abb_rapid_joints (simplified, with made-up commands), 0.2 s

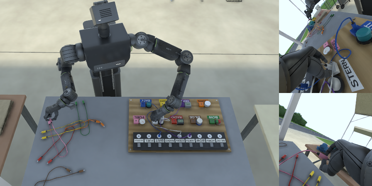R joints -42 11 11 140 -52 -71 91, 280 -428 143, 42 -45 -79, 12 -84 54, 3, tips 15 27 90, 16 48 91, 6 37 54, -8 35 49, -18 34 44. L joints 46 63 -75 99 109 -51 -82, 408 221 53, 6 -7 -100, 11 99 -6, 15, tips 12 -20 105, 13 -59 105, 5 -37 63, -8 -34 56, -18 -33 49. Torso joints 812. Base. Camera 1162 -169 1436, -57 21 -79, 31 95 3
T_ROB_R: MoveAbsJ [-41.8,10.9,10.7,140.1,-51.8,-71.1,91.3], v10, fine, tool0;
T_ROB_R: g_MoveTo 3.4;
T_ROB_R: Set_thumb [14.8,26.7,90.2];
T_ROB_R: Set_index [15.7,47.8,91.4];
T_ROB_R: Set_middle [5.7,37.5,54.4];
T_ROB_R: Set_ring [-8.5,34.9,49.1];
T_ROB_R: Set_little [-18.1,34.3,44.5];
T_ROB_L: MoveAbsJ [45.8,62.9,-75.3,99.0,108.6,-50.5,-82.1], v10, fine, tool0;
T_ROB_L: g_MoveTo 15.2;
T_ROB_L: Set_thumb [12.5,-19.9,104.6];
T_ROB_L: Set_index [12.9,-58.7,105.5];
T_ROB_L: Set_middle [5.2,-36.7,62.7];
T_ROB_L: Set_ring [-8.4,-33.5,55.8];
T_ROB_L: Set_little [-18.1,-33.3,49.4];
Set_torso [811.6];
Set_base [0.0,0.0,0.0];

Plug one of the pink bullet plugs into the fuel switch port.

T_ROB_R: MoveAbsJ [-37.0,12.3,7.3,135.6,-78.9,-66.6,104.8], v300, fine, tool0;
T_ROB_R: g_MoveTo 0.4;
T_ROB_R: Set_thumb [15.7,32.6,88.0];
T_ROB_R: Set_index [16.7,41.8,88.4];
T_ROB_R: Set_middle [5.7,37.9,52.9];
T_ROB_R: Set_ring [-8.6,35.5,47.9];
T_ROB_R: Set_little [-18.0,35.1,42.9];
T_ROB_L: MoveAbsJ [45.7,62.8,-75.4,98.9,108.6,-50.5,-82.1], v10, fine, tool0;
T_ROB_L: g_MoveTo 15.5;
T_ROB_L: Set_thumb [12.5,-20.0,104.6];
T_ROB_L: Set_index [12.2,-59.3,105.5];
T_ROB_L: Set_middle [4.9,-37.4,62.9];
T_ROB_L: Set_little [-18.4,-33.3,49.3];
